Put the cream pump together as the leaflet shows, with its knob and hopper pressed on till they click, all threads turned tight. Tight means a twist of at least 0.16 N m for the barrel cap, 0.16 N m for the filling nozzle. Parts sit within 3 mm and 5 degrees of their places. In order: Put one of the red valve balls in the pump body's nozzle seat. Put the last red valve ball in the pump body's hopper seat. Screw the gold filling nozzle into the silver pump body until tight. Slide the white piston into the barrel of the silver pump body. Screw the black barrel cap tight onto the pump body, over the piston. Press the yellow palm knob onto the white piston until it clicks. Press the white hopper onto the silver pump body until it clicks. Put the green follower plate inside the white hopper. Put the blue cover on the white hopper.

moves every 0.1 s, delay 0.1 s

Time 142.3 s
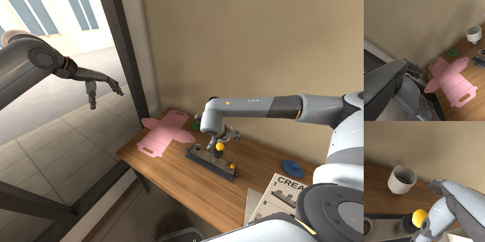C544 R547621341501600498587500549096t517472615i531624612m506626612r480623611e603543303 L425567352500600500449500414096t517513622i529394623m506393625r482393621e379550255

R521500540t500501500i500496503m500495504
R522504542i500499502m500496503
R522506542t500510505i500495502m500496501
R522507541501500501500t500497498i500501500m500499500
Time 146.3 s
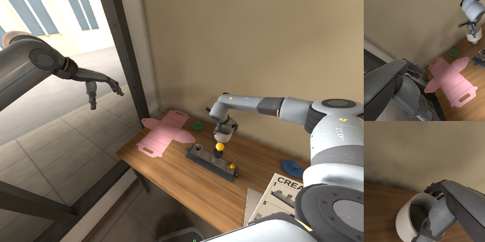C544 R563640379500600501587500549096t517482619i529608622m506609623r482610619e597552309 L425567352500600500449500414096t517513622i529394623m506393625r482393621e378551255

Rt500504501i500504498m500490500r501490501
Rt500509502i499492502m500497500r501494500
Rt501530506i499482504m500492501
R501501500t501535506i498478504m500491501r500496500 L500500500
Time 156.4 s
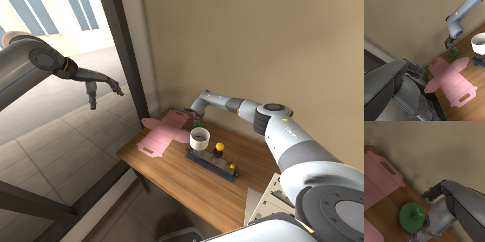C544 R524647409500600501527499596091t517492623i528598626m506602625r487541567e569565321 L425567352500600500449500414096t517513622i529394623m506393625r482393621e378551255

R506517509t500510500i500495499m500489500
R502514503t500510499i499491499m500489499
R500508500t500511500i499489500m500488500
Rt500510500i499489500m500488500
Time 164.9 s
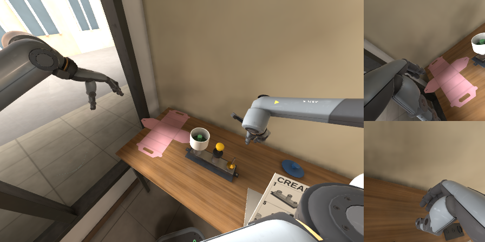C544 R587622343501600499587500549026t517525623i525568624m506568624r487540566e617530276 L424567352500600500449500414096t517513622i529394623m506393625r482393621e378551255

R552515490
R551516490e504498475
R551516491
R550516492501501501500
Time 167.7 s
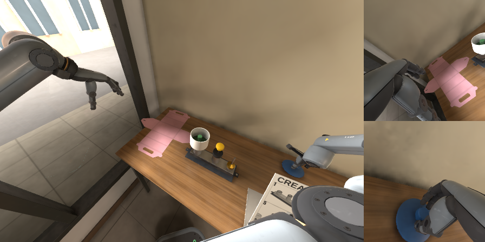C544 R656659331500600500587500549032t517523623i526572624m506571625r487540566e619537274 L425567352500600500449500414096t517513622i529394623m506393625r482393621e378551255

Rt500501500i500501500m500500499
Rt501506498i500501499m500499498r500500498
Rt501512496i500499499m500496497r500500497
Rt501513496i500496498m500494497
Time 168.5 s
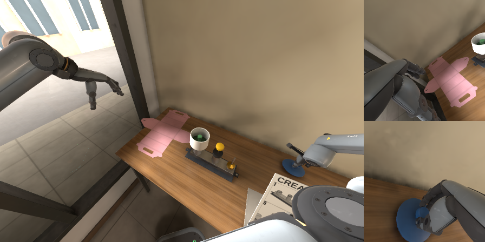C544 R655656332500600500587500549024t517527623i525567624m506568625r487540562e619536273 L425567352500600500449500414096t517513622i529394623m506393625r482393621e378551255

R467467504t500510498
R459467506t501511497i500496499m500493497r500501497
R455470508t501513497i500495499m500492497e500491479 L498500500
R453473508500500500500t501514496r500501498e500496484 L499500500
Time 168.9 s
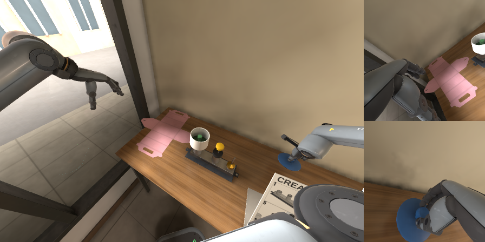C544 R640642334500600500587500549025t517527623i525567624m506568624r487541558e620529263 L425567352500600500449500414096t517513622i529394623m506393625r482393621e378551255

R453475508r500501499e500498490
R453476508r500501499
R453476508
R452478507 L500500500
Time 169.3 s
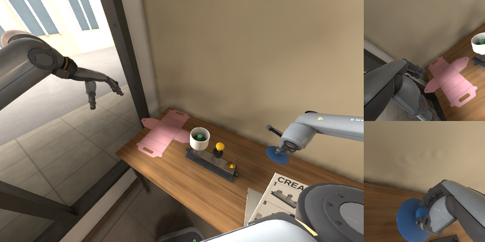C544 R620631337500600501587499549024t517527623i525567624m506568624r487542557e620527258 L425567352500600500449500414096t517513622i529394623m506393625r482393621e378551255

R451479508
R450479509
R450480509
R450481509
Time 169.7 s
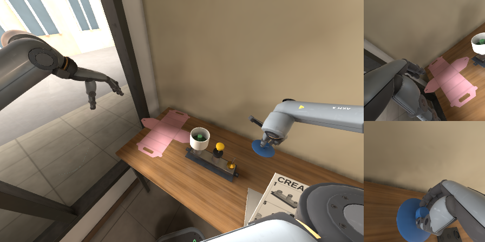C544 R598621340500600500587499549024t517527623i525567624m506568624r486542557e619527263 L425567352500600500449500414096t517513622i529394623m506393625r482393621e378551255

R450481509
R450482508
R449483508e488501537
R449484509
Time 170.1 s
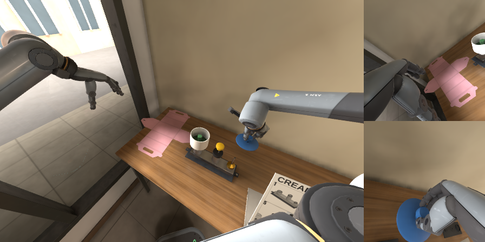C544 R576613343500600500587500549024t517527623i525567624m506568624r486542557e617529276 L425567352500600500449500414096t517513622i529394623m506393625r482393621e378551255

R449484509
R448486509
R448487509
R448488508
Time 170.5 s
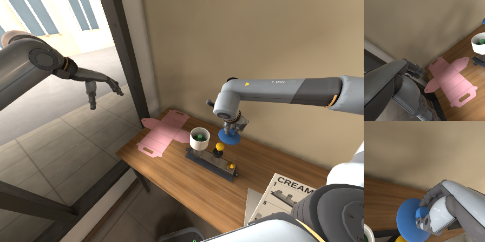C544 R556607347501600500587499549024t517527623i525567624m506568624r486542557e607530294 L425567352500600500449500414096t517513622i529394623m506393625r482393621e378551255

R448490508e464500536
R448495508e460501534
R450500508e461504530
R463508506
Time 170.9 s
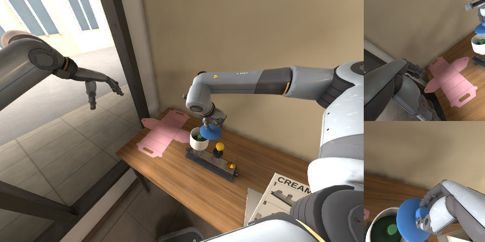C544 R533603350501600500587499549024t517527623i525567624m506568624r486542557e591531310 L425567352500600500449500414096t517513622i529394623m506393625r482393621e378551255

R478513504501499501500
R491510501
R499503500500500501500
hold
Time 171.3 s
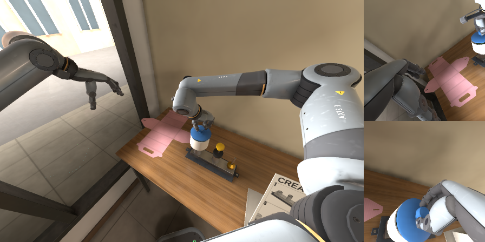C544 R522608352501600500587499549024t517527623i525567624m506568624r486542557e581534317 L425567352500600500449500414096t517513622i529394623m506393625r482393621e379551255

hold
R499504501
R499509503500500499500
R499511503
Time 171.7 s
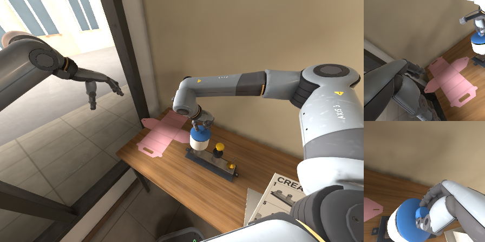C544 R522609352500600500587500549024t517527623i525567624m506568624r486542557e581534317 L425567352500600500449500414096t517513622i529394623m506393625r482393621e378551255

R500509501
R500505500
R500501499
hold
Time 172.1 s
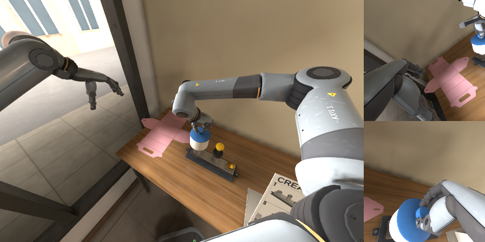C544 R521612353501600500587499549024t517527623i525567624m506569624r486542557e580536318 L425567352500600500449500414096t517513622i529394623m506393625r482393621e378551255

hold
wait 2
Rt500506499i500497500m500496499
Rt500501500i500499500m500499500
R501501500t500499500i500501500m500501500
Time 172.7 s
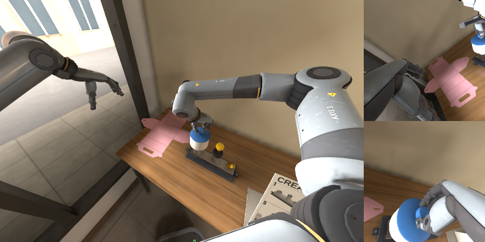C544 R522612353501600500587499549025t517527623i525567624m506569624r486542557e580536318 L425567352500600500449500414096t517513622i529394623m506393625r482393621e378551255

R501501500t500499500i500502500m500502500
Rt500498500i500503500m500502500
Rt500498500i500503500m500503500
Rt500490500i501509500m500508500r500499504
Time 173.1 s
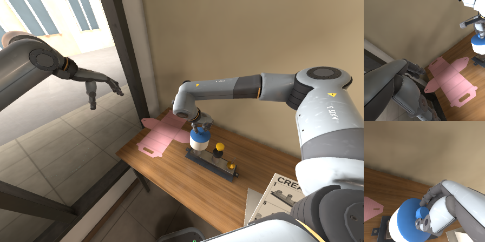C544 R522612353501600500587499549029t517525623i526569624m506571625r486542557e580536318 L425567352500600500449500414096t517513622i529394623m506393625r482393621e378551255

Rt500487500i501513500m500512500r500499505
Ri501510500r500499505
Rm500505500r500499505
Rt500497500i500502500r500499505
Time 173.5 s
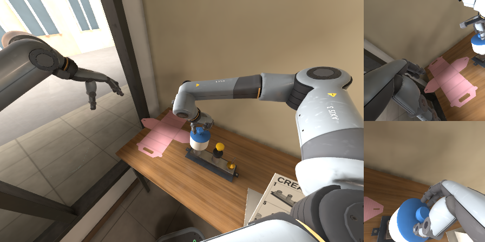C544 R522612353501600500587499549051t517513623i527581624m506582625r487541561e580536318 L425567352500600500449500414096t517513622i529394623m506393625r482393621e378551255

hold
hold
Rr500500501
R500495499
R501487497
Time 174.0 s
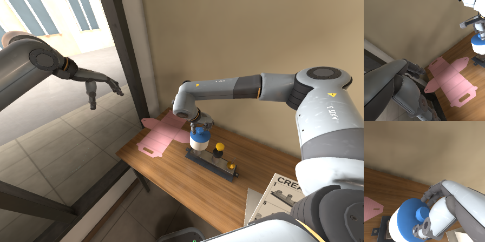C544 R522612353501600500587499549056t516510623i527583624m506583625r487540566e580536318 L425567352500600500449500414096t517513622i529394623m506393625r482393621e378551255

R504482488
R507483473
R511486462
R513490456500500501500e514484486
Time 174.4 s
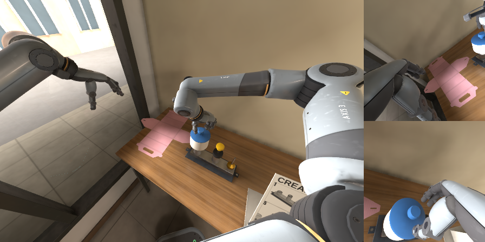C544 R524606347501600500587499549056t517510623i527583624m506583625r487540567e584533315 L425567352500600500449500414096t517513622i529394623m506393625r482393621e379551255

R513495455e514483486
R512498455
R510502461
R508506472
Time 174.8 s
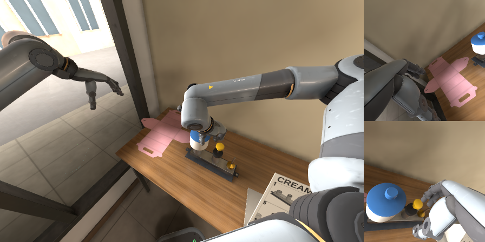C544 R529603328500600501587500549056t517510623i527583624m506583625r487540567e590528310 L425567352500600500449500414096t517513622i529394623m506393625r482393621e378551255

R505506484
R502503493
hold
hold
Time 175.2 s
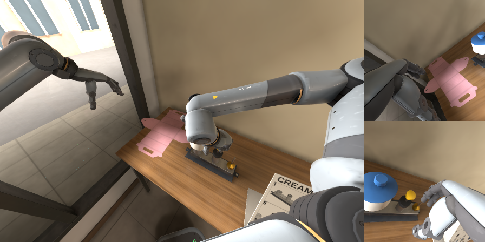C544 R532605319500600500587500549056t517510623i527583624m506583625r487540567e592528309 L425567352500600500449500414096t517513622i529394623m506393625r482393621e378551255

hold
hold
hold
hold
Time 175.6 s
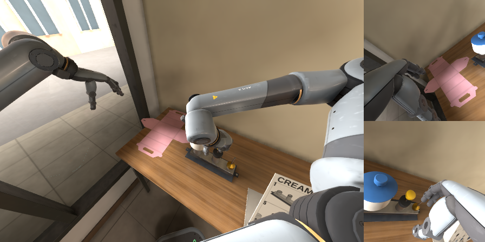C544 R532605319500600500587500549056t517510623i527583624m506583625r487540567e592528309 L425567352500600500449500414096t517513622i529394623m506393625r482393621e378551255

hold
hold
hold
hold
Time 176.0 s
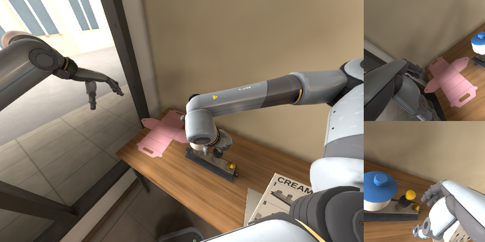C544 R532605319500600500587500549056t517510623i527583624m506583625r487540567e592528309 L425567352500600500449500414096t517513622i529394623m506393625r482393621e378551255

done
